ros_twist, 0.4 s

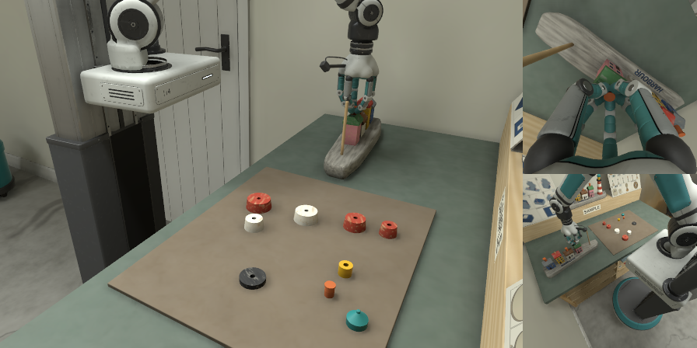R 540 305 964, 0 0 -100, 32 95 -1, 8, tips 0 -13 146, 11 -3 146, 7 10 145, -7 10 146, -12 -4 146. Base. Camera 741 -794 1292, -36 82 -44, 91 41 1

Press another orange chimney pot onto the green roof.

twist: {linear: {x: -0.002, y: 0.001, z: -0.001}, angular: {x: 0.00, y: 0.00, z: 0.00}}
gripper: {position: 0.012}
thumb: {thumb_x: 0.000, thumb_y: -0.073, thumb_z: 0.049}
index: {index_x: 0.094, index_y: -0.026, index_z: 0.081}
middle: {middle_x: 0.053, middle_y: 0.077, middle_z: 0.078}
ring: {ring_x: -0.060, ring_y: 0.082, ring_z: 0.083}
little: {little_x: -0.093, little_y: -0.030, little_z: 0.080}
cmd_vel: {linear: {x: 0.000, y: 0.000}, angular: {z: 0.000}}
